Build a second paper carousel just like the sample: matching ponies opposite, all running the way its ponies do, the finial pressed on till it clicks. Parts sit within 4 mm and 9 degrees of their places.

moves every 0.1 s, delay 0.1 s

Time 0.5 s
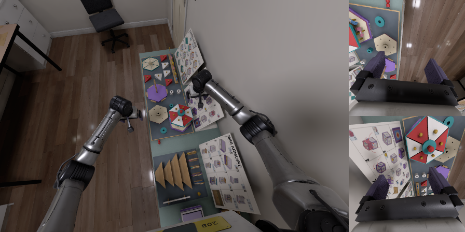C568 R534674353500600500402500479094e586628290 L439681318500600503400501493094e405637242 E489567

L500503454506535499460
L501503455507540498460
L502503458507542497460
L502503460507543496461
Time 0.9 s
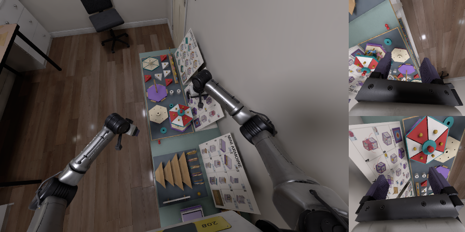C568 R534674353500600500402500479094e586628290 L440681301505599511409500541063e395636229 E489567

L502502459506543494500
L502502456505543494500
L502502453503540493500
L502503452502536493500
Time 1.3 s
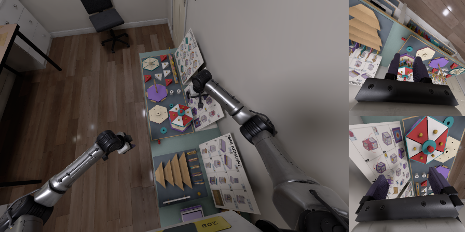C568 R534674353500600500402500479094e586628290 L441683282520597512452499588028e382629215 E489567

L502502458501528495500
L501501469501518496500
L500501483500510498500
L500501493
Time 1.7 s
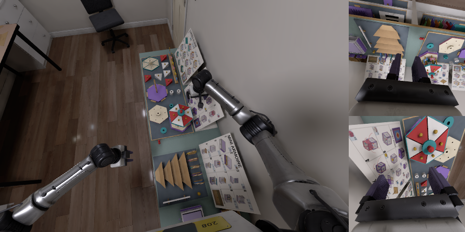C568 R534674353500600500402500479094e586628290 L441683266530595504487500599028e374622205 E489567

hold
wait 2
R499501499
R497503496
R493506491501499500500e497509493
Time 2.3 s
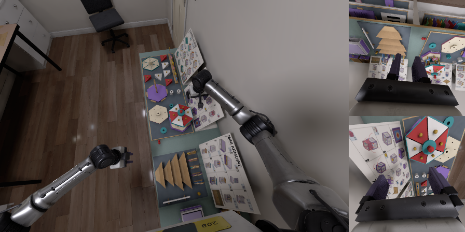C568 R534674353500600500402500479094e586628290 L442683265530595504488500599028e374622205 E489567

R489510484501498500500e495515488
R485514478502498500500e494519483
R482517473502498500500e493523478
R480517467503498501500e491527473
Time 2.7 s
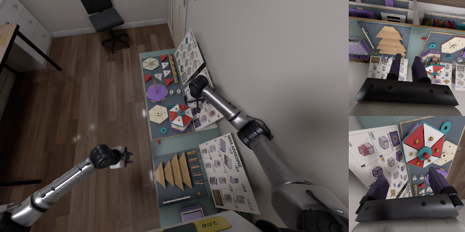C568 R530678347500600502403501477094e584634285 L442683265530595504488500599028e374622205 E489567

R480517463504499501500e491530467
R480515460504501502500e489530461
R482513458504503502500e488530456
R486509456505504502500e489529452
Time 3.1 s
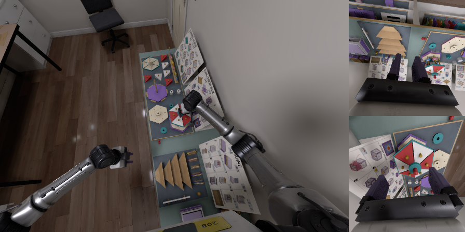C568 R521685331498600507403500476094e581646271 L442683265530595504488500599028e374622205 E489567

R491506456505506502500e490526448
R496503458505509502500e489522446 L500500500
R501501460505511502500e489518444
R507499462504512501500e490515445
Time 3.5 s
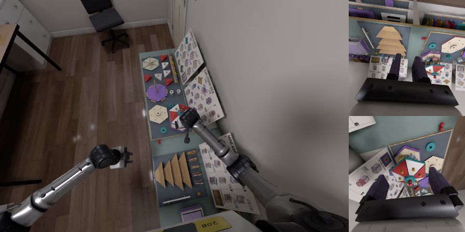C568 R517688312496599515401498485094e576657249 L442683265530595504488500599028e374622205 E489567

R512496465503513500500e491510447
R515495468503513499500e492506450
R517495471503512499500e493503454
R518495474502512498500e493501460
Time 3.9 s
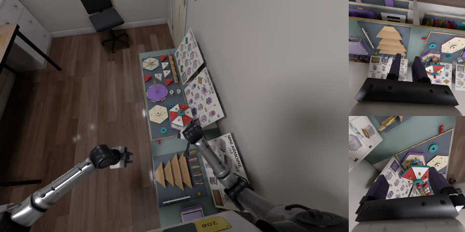C568 R522686297498598521400497504094e573662226 L442683265530595504488500599028e374622205 E489567

R517495479501511498500e494499467
R513495484501508498500e495498475
R510497489501506498500e497499483
R506498493e498499490
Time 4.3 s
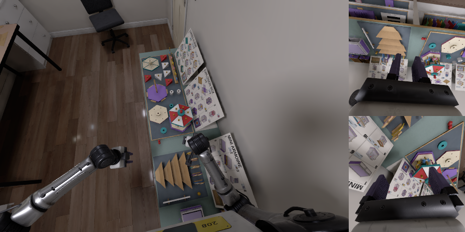C568 R529684287504597523402499519094e570662211 L442683265530595504488500599028e374622205 E489567

hold
hold
hold
B501500499
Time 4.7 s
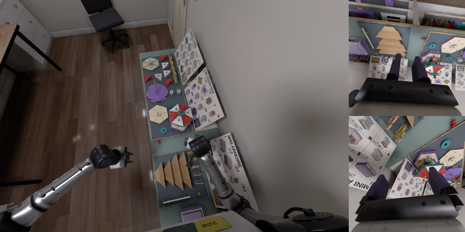C568 R531684286505597524403500522094e570662208 L442683265530595504488500599028e374622205 E489567

B503500496
B507500492
B510500487
B514500482
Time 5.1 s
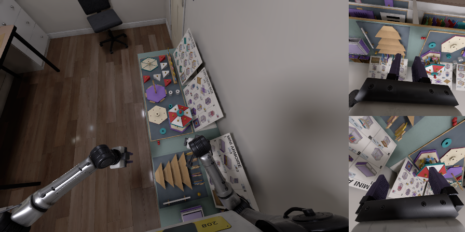C567 R525683283506597523403500524094e563661204 L436683264530595503489500599028e368621203 E489567

B518500478
B522501474
B526502469
B530502465
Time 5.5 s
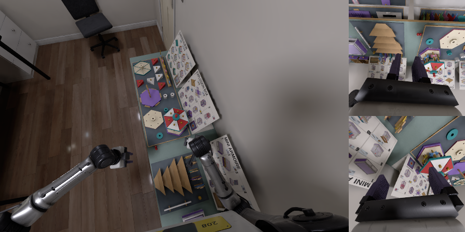C567 R525678286506597523403500524094e563656208 L436678268530595503490500599028e367617206 E489567

B534503462
B537505458
B541507454
B545508451
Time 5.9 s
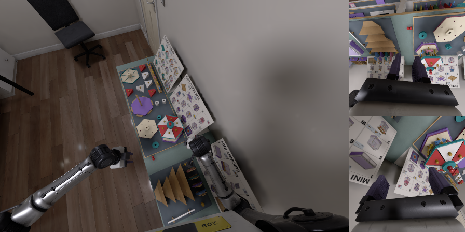C567 R530678291507597523404500528094e565656212 L440678276530595502493500600028e369616219 E489567

B549511448
B552514445
B555517442
B557521440
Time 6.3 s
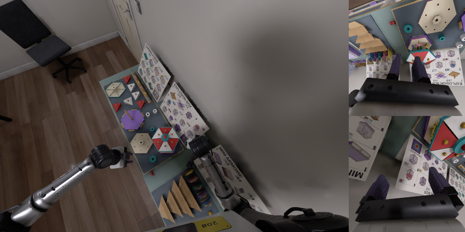C567 R529682285506597523403500526094e567660205 L440682268530595503491500600028e371620204 E489567

B560525438
B562528436
B562532434
B561537433
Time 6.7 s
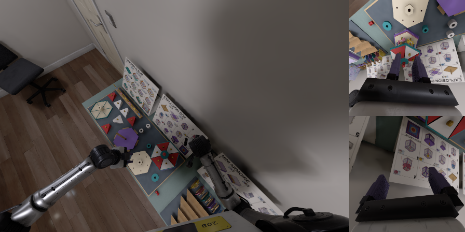C567 R529682283506597523403500525094e568660203 L440682265530595503491500600028e372621200 E489567

B561540432
B561544432
B558548431
B556551431
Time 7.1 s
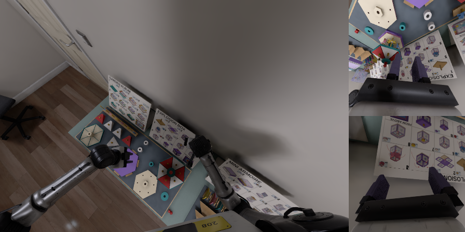C568 R526680284506597523404500527094e564658203 L436680268530595502493500600028e369619204 E489567

B553553432
R501500501 B549555432
B545556433
B541557434
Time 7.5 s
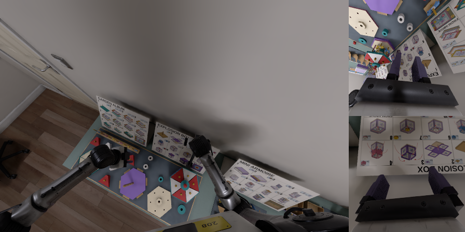C567 R528681287507597523404500528094e563659208 L438681272530595502494500600028e367619215 E489567

B537557436
B533556437
B529555439
B525553441
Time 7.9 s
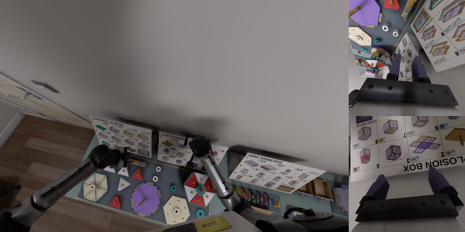C567 R528681286506597523403500525094e568658208 L439680269530595503491500600028e372619207 E489567

B520551444
B516548447
B514545450
B512542453
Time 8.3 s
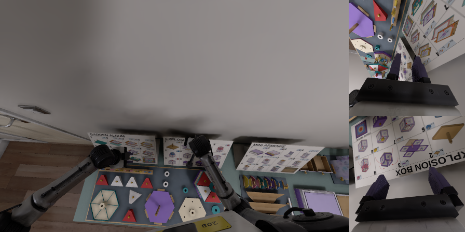C567 R531678285506597523403500525094e570656208 L441678268530595503491500600028e374616206 E489567

B509538457
B506534461
B504530464
B504527468
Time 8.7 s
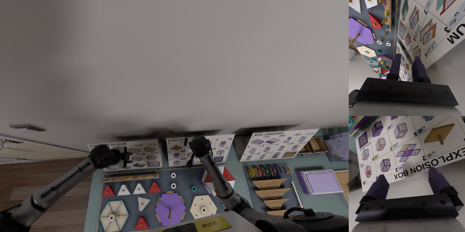C567 R528681284506597523403500525094e566659206 L438681266530595503491500600028e370619206 E489567

B503523472
B501519477
B500515481
B501512485
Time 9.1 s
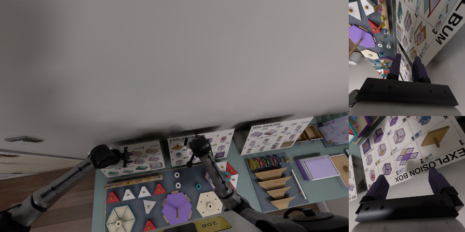C568 R527681283506597523403500524094e565659205 L438681265530595503490500599028e369619206 E489567

B501508490
B500504494
hold
hold
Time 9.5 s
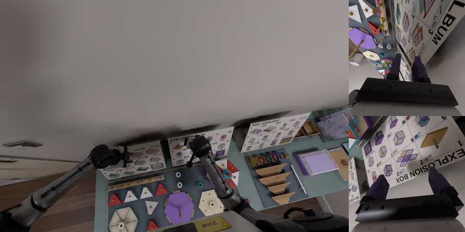C568 R527681285506597523403500524094e565659208 L437681267530595503489500599028e369619207 E489567

hold
hold
R500502500 L500502500
R500508500e500508500 L500508500e500508500
R500515500e500516500 L500515500e500516500
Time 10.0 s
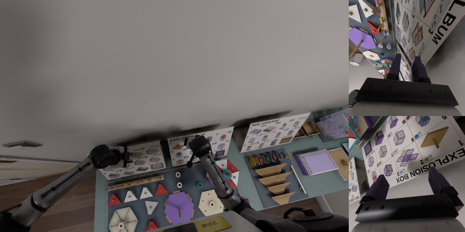C568 R527681286506597523403500524094e565660208 L437681267530595503489500599028e369620207 E489567

R500518500e500520500 L500518500e499520500
R500515500e500517500 L500515500e499516500
R500509500e500509500 L500509500
hold
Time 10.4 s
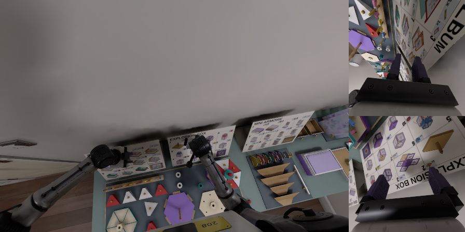C567 R531683288506597523403500523094e569661210 L441683269530595503489500599028e373621209 E489567

hold
R500500500 L500500500 E505501
E521503
E540505
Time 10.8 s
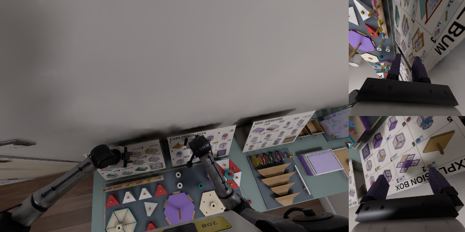C567 R531682288506597523403500524094e569660210 L441682269530595503489500599028e373620209 E489567

E548506
E537504
hold
hold
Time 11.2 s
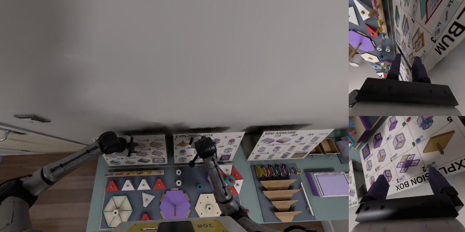C568 R540676280509597522407500537094e566654197 L449676274530595499504500600028e372615225 E499569

hold
hold
hold
hold
R501492495498504501500
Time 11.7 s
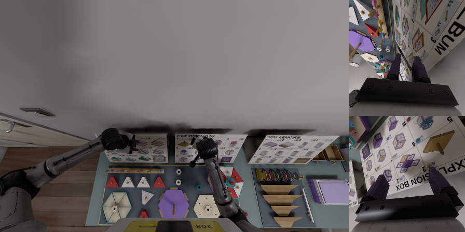C568 R542676278510597522409500542094e564654195 L451676277530595497508500600028e372614231 E500569

R501486487496509502500
R502491470493516505500
R504501454490522507500
R505512445488528510500
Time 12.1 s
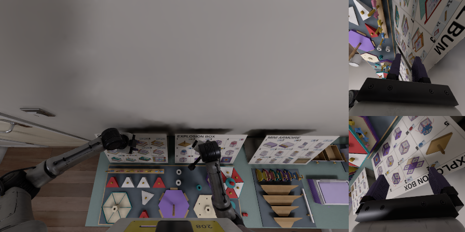C568 R543673269508599513418499557094e560654190 L451676277530595497508500600028e372615231 E500569

R504517448488530511500e475484453
R502512467492520507500e501491473
R501504488497507503500e529501495
R501500500500501500500e543505507
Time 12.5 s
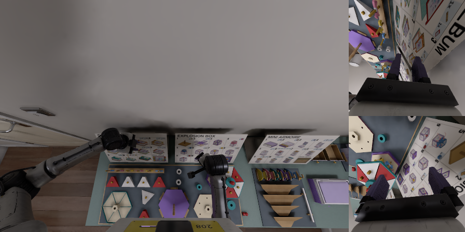C569 R544678252497600498442500581094e557649173 L451676277530595497508500600028e372614231 E500569

Re546504512
Re545502514
Re543500517
R500500501e542499519
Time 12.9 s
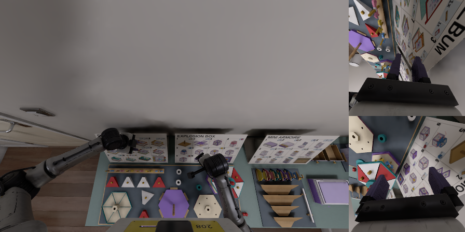C569 R544678252498600498442500581094e576650179 L451676277530595497508500600028e372614231 E500569

Re541497520
Re540495522
Re538494524
Re536493525
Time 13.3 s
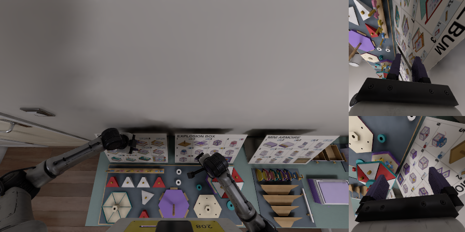C568 R544678252498600498442500581094e593648189 L451676277530595497508500600028e372615231 E500569

R500500500500500501462e534491526
R501506488497510506500e525489501
R501515468493525513500e511486459
R500521456492534518500
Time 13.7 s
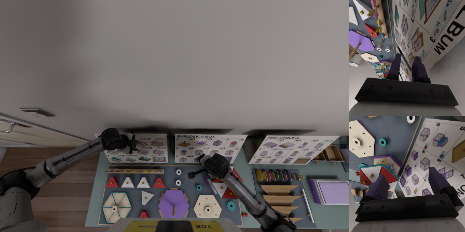C568 R544681246488599494457500590091e603643187 L451676277530595497508500600028e372615231 E500569

R500521457495537519500
R501521462498538520500
R501521464500538521500
R501521466503538521500
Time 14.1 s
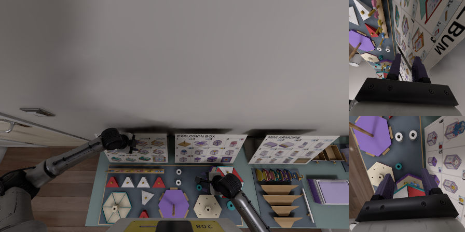C568 R544690228457590505512500599056e600630155 L451676277530595497508500600028e372614231 E500569

R502522467506538520500
R504522468508535517500e485463458
R504519472509530513500e497471475
R504517476510526511500e513481492
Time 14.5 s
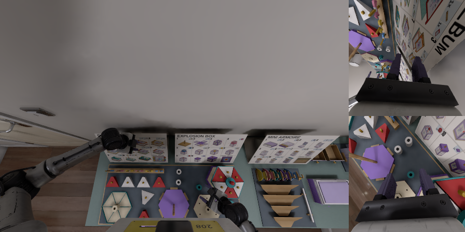C569 R545698216446577535555501583056e594617139 L451676277530595497508500600028e372614231 E500569

R503516479509522509500e535491512
R503516482507518505500e553503535
R506516483506516503500e550510544
R507515483506515504500e528512533
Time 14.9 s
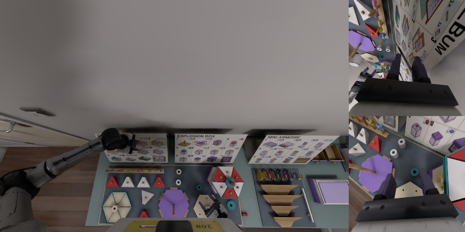C569 R547705208453566559578500563056e608613144 L451676277530595497508500600028e372614231 E500569

R505513482506514505500e505512516
R504519478508517505500e487517505
R506528472510521504500
R504528475510518504500
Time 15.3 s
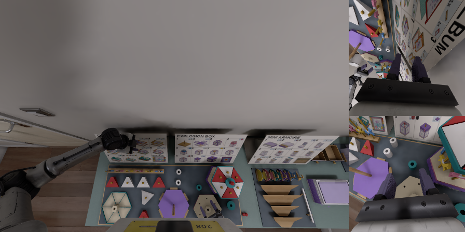C568 R550715197469553578593500537056e609622152 L451676277530595497508500600028e372615231 E500569

R502521484507513503500
R502514495504508501500
R501508498
R500503500
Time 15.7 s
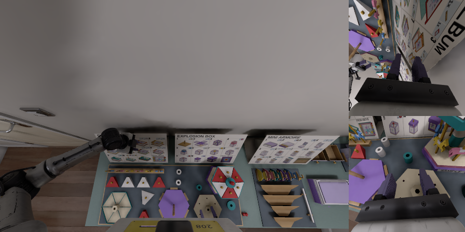C568 R551721192477546586597500525056e600627152 L450676277530595497508500600028e372614231 E500569

hold
hold
hold
hold
R506507497500493500500
